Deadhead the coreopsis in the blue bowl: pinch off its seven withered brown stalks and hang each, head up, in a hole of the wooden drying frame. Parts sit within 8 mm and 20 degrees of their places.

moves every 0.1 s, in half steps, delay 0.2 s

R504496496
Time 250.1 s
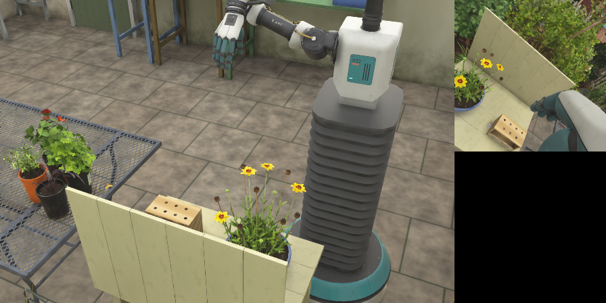C536 R502661596500600500462500408096t515488623i521606624m504606625r487607622l472604602e510650690

hold
Ri501500500r500489501l500498501
R501494496i502500500m501500500r500458494l502476507
Ri502500500m502500500r502437467l506446496
Rm502500500r503451448l507440468
Rl505463455
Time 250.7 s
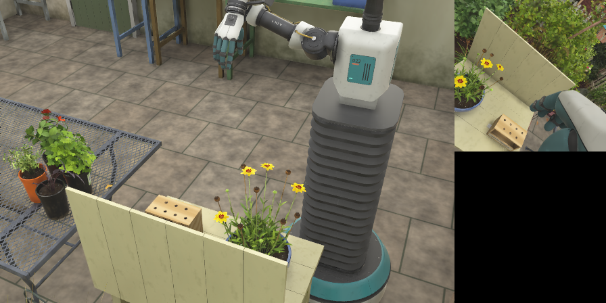C536 R502661596500600500462500408096t515488623i523605624m505606625r487575620l473588608e510651690

Rl501490466
Rl500500486
Rr500500495l500501494
R504490496e499496499
R504474496r500500498e501478501
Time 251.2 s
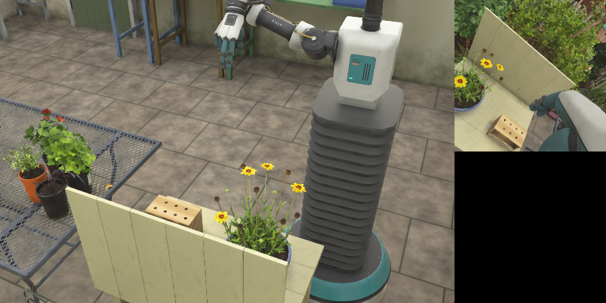C536 R502661596500600500462500408096t515488623i523606624m506606625r490540570l478538563e510651690

R503456497r500500499e504456504
R504442496e515426510
R504438493e523412513
R504442493e513428506
R501452493e491464495
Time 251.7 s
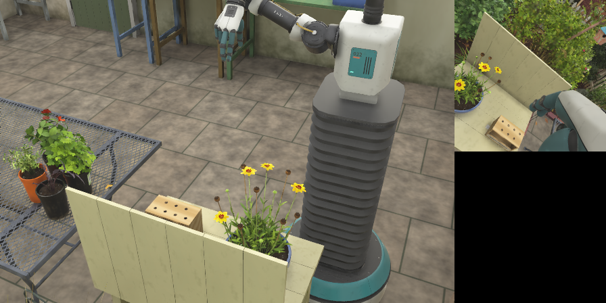C536 R502653596500600500462500408096t515488623i523606624m506606625r490540566l479539560e513640692

R501468493e464512484
Re468524485
R501496493
hold
hold
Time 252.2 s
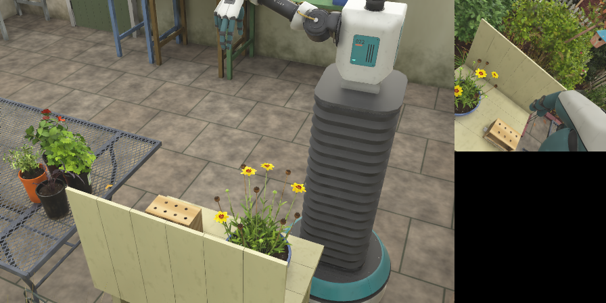C536 R502645596500600500462500408096t515488623i523606624m506606625r490540566l479539560e512630692

hold
hold
B500498505
B499491518
B499482536
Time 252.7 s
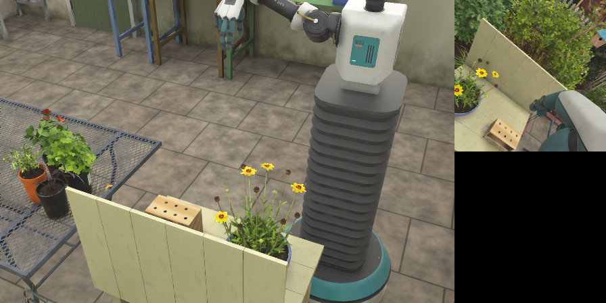C536 R502645596500600500462500408096t515488623i523606624m506606625r490540566l479539560e512630692

B499474553
B500469564
B500466568
B500467566
B500472558
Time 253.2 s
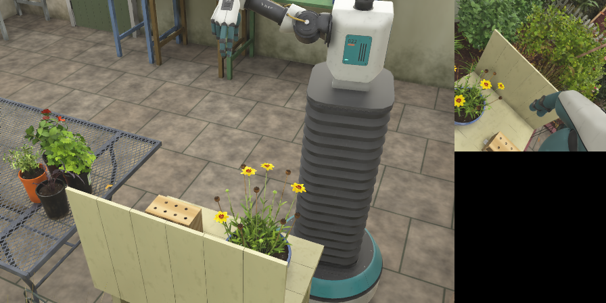C536 R500645581500600500478500403096t515488623i523606624m506606625r490540566l479539560e496631679

B500478546
B499487529
hold
hold
hold
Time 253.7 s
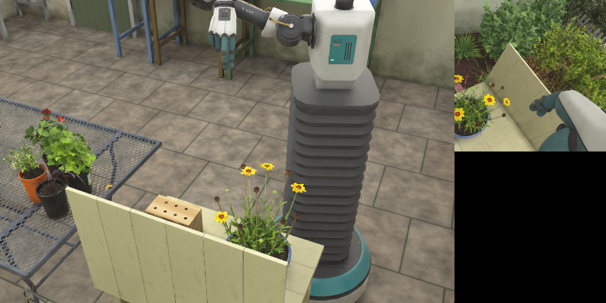C536 R499646565500600500494500400096t515488623i523606624m506606625r490540566l479539560e479628661

hold
hold
hold
hold
hold
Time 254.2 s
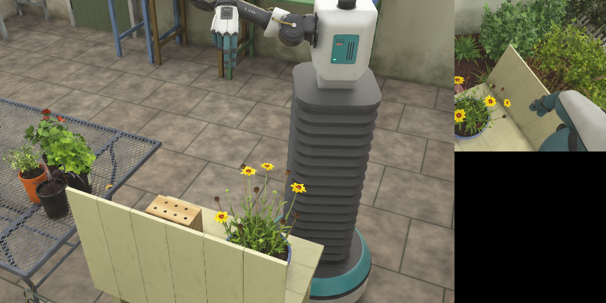C536 R500645566500600500494500400096t515488623i523606624m506606625r490540566l479539560e478630660

hold
E496503
E478514
E455530
E439540
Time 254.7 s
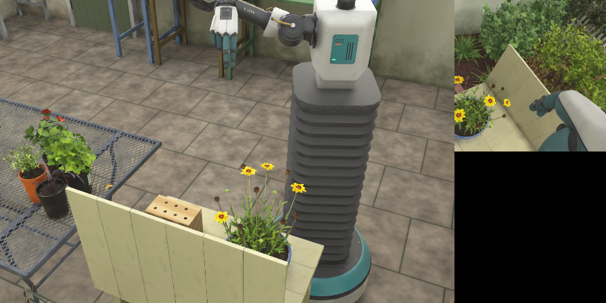C536 R500645566500600500494500400096t515488623i523606624m506606625r490540566l479539560e479630660

E445536
hold
hold
hold
hold
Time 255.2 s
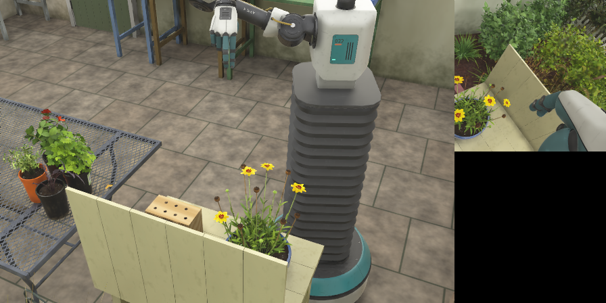C536 R500645566500600500494500400096t515488623i523606624m506606625r490540566l479539560e478630660

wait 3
R503496494
R500496492500502497500
R496498484499504493500
R488502476497508489500
R482510467497512483500
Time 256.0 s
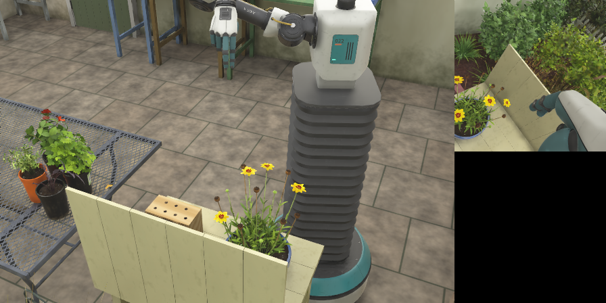C536 R500645565501600500494500400096t515488623i523606624m506606625r490540566l479539560e478630660

R476516459499516479500
R472524452500520475500
R470532449503524472500
R470544446505524468500e489570446
R470552443506526469500e494580442
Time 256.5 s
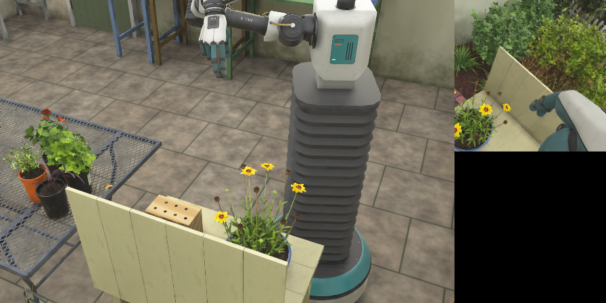C536 R495649558517599497482500402096t515488623i523606624m506606625r490540566l479539560e474643650

R472564443509528466500e499590436
R477570445512528466500e506584441
R482578447513526468500
R488576456515524472500
R495574463514522475500
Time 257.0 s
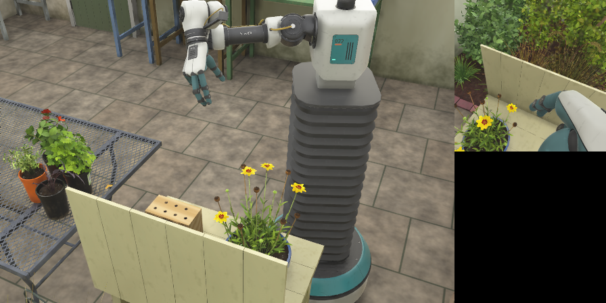C536 R488664544545589497462516409096t515488623i523606624m506606625r490540566l479539560e473663635

R502566470513520479500
R503556477513516482500
R504540484510512487500
R504524490506506494500
R503510497
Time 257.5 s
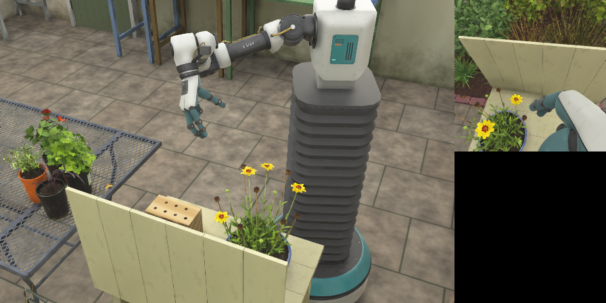C536 R486682535563577497452536420096t515488623i523606624m506606625r490540566l479539560e477679625

R503500500500500500500
hold
hold
hold
hold
R504494501
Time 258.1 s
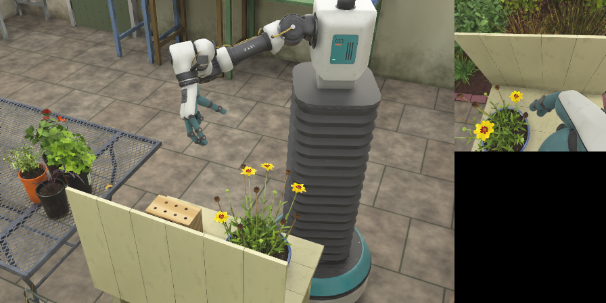C536 R487686533566575497451540423096t515488623i523606624m506606625r490540566l479539560e479682623

R506492503
hold
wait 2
R513506496499506501500t500506501i500491501m500493500
R523516492497512506500t500512501i500485501m500488500
R537528486494520511500t500514501i500487500m500488500
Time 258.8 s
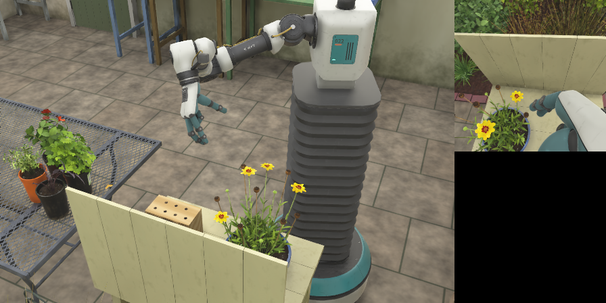C536 R487685533566575497451540423096t515488623i523606624m506606625r490540566l479539560e478682623

R544534485490526515500t500513500i501489500m500488500
R550538485487530515500t500512500i501488500m500488500
R545536489487530515500t500513500i500487500m500488500
R541534491487530515500t500512500i500488500m500488500
R535530493489528514500t500511500i500488500m500488500
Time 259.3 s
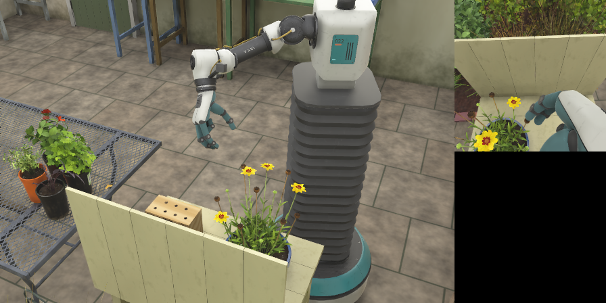C536 R495693530556581481434530431065t515507624i524585625m506588625r490540566l479539560e479687628

R533530499490526513500t500509500i500490500m500488500
R530530505490526513500t500509500i500495500m500493500
R527530513491526514500t500503500i500497500m500495500
R524528519491526514500t500503500m500496500
R521528521491526514500t500502499i500498499m500498499
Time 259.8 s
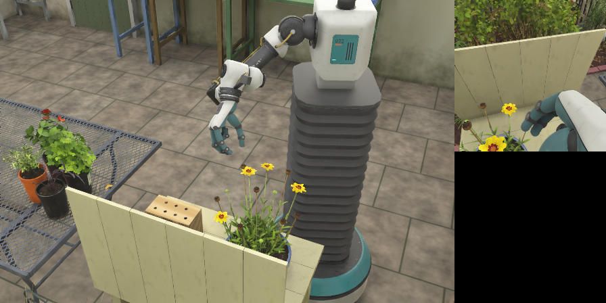C536 R503702528539583460416514447030t515523624i524567625m506570625r490540566l479539560e495711622

R519528526490526513500t501512497i499494498m500494498r500501498l500500498
R518530530489526514500t500503500i500498500m500498500r500501500l500500499
R518532536490526515500t501508498i499496499m500496499r500500498l500500498
R518536541490526515500t499496501i500503501m500503501r500500501l500500501
R518538544491526514500
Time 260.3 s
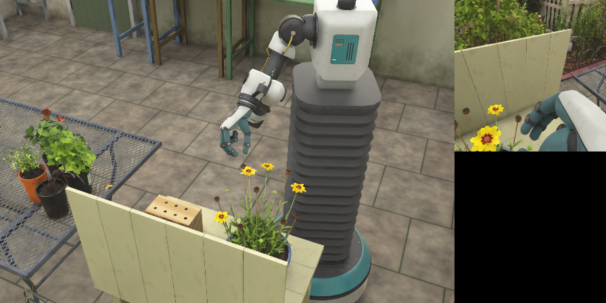C536 R507710534519582446405501467016t516532623i523563624m506564624r490540565l478539559e523730622

R515532538494520511500m500503501
R512524530496512507500
R505510514497506503500
R501504504
hold
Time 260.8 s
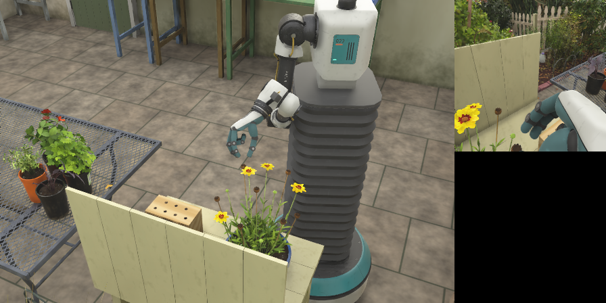C536 R510718543500579439402489486022t515528624i523565625m506566625r490540566l478539560e547739632

hold
R503496500
R504504496
R503516486501500501500
R503528477
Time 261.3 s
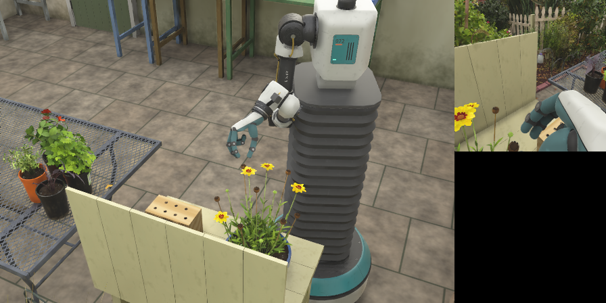C536 R509719544499579439401489487023t515528624i523565625m506566625r490540566l478539560e548739634

R502530473501498501500
R503526477
R503516486
R503506494
hold
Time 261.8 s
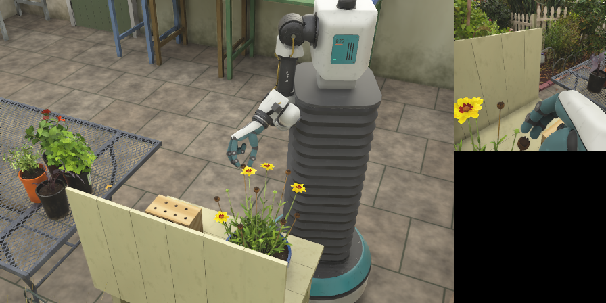C536 R510726539499579439402488486023t515528624i523565625m506566625r490540566l478539560e549739634

hold
Rt500504500i500496500m500495500
hold
Ri500495500m500495500
Rt500503500i500495500m500495500
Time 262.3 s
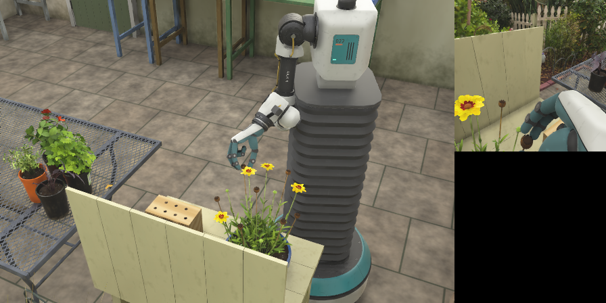C536 R510727538499579439402488486018t515530624i523563625m506564625r490540566l478539560e550739634

Rt500503500i500495500m500495500
Ri500495500m500495500
Rt500498500i500499500m500495500
Rt501505499i500498499m500498499r500500499
Rt501513496i499495498m500496497r500500497l501500497
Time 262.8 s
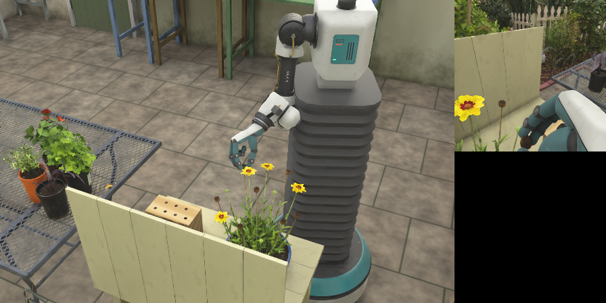C536 R510727538499579439402488486010t515532624i524557626m506557626r490540566l478539560e550739634

Rt501516495i499494498m500496497
Ri499493497m500495497r500500497
R503496500t501514496i498492497m500494497r500500497l501501497
R501494501
R501490501r500500497l500501498
R501490501t501515495r500500497l500500498
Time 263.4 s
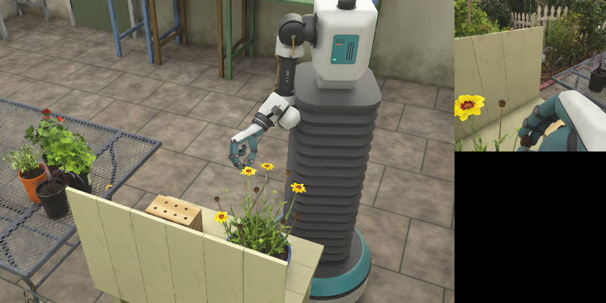C536 R510727538499579439402488486007t516534624i524557625m507556625r490540561l479540555e550739634

R501488501499500501500t501516494i499491497m499493497l500500498
Rr500501497l500501498
R503494500
R503496500l500501499
Rr499501499l500501499
